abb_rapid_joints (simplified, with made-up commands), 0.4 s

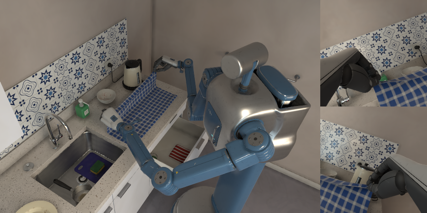R joints 0 16 98 98 73 -77 -48, 252 -913 1121, 71 -18 -69, 53 -52 68, 0, tips 22 60 176, 34 70 177, 8 68 177, -15 61 80, -31 59 72. L joints 58 -3 -90 73 -35 -17 109, 690 -468 1117, 23 -71 -66, -50 50 -71, 0, tips 21 -59 176, 34 -68 177, 9 -69 178, -14 -61 79, -31 -59 72. Torso joints 607. Camera 726 867 2432, -21 -70 -68, -97 25 5
T_ROB_R: MoveAbsJ [-0.3,15.6,98.4,98.0,73.1,-76.6,-47.7], v10, fine, tool0;
T_ROB_R: g_MoveTo 0.0;
T_ROB_R: Set_thumb [22.0,60.3,175.8];
T_ROB_R: Set_index [34.4,70.5,177.4];
T_ROB_R: Set_middle [8.1,68.5,177.3];
T_ROB_R: Set_ring [-14.7,60.8,79.6];
T_ROB_R: Set_little [-31.3,59.5,72.2];
T_ROB_L: MoveAbsJ [58.2,-3.1,-89.6,73.1,-34.6,-17.2,109.5], v10, fine, tool0;
T_ROB_L: g_MoveTo 0.0;
T_ROB_L: Set_thumb [20.6,-59.0,176.0];
T_ROB_L: Set_index [33.7,-67.9,177.4];
T_ROB_L: Set_middle [9.0,-69.4,178.0];
T_ROB_L: Set_ring [-14.2,-61.2,79.4];
T_ROB_L: Set_little [-31.3,-59.4,72.3];
Set_torso [606.6];

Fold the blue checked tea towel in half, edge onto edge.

T_ROB_R: MoveAbsJ [-1.4,11.9,101.1,99.1,76.1,-77.9,-50.4], v150, fine, tool0;
T_ROB_R: Set_thumb [29.1,110.8,146.8];
T_ROB_R: Set_index [26.2,46.8,165.3];
T_ROB_R: Set_middle [5.2,43.6,161.2];
T_ROB_R: Set_ring [-15.0,61.3,79.2];
T_ROB_R: Set_little [-30.6,59.4,72.3];
T_ROB_L: MoveAbsJ [54.7,0.7,-89.3,78.4,-37.9,-18.3,109.1], v150, fine, tool0;
T_ROB_L: Set_thumb [28.7,-109.9,147.6];
T_ROB_L: Set_index [25.2,-43.3,165.5];
T_ROB_L: Set_middle [5.4,-44.2,161.5];
T_ROB_L: Set_ring [-14.4,-61.6,79.0];
T_ROB_L: Set_little [-30.4,-59.0,72.1];
